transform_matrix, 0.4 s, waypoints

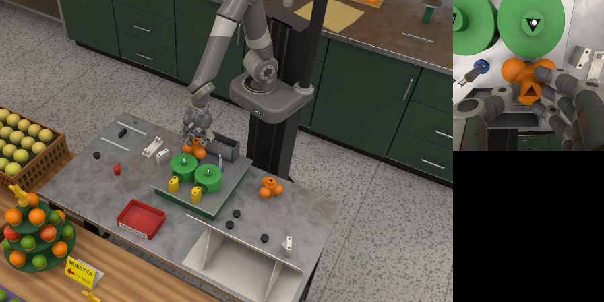R 432 -3 201, 2 -6 -100, 26 -96 7, 28, tips 0 -23 175, 30 16 176, 0 28 179, -30 16 176. Base. Camera 1385 1008 1572, -52 -46 -72, -69 72 4
matrix: 0.966 0.258 0.021 0.432 0.259 -0.964 -0.063 -0.003 0.004 0.067 -0.998 0.201; gripper: 0.028; thumb: 0.000 -0.023 0.175; index: 0.030 0.016 0.176; middle: 0.000 0.028 0.179; ring: -0.030 0.016 0.176
base: 0.000 0.000 0.000

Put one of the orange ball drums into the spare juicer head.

matrix: 0.966 0.258 0.026 0.431 0.260 -0.964 -0.064 -0.003 0.009 0.069 -0.998 0.169; gripper: 0.013; thumb: 0.000 -0.013 0.172; middle: 0.000 0.011 0.174
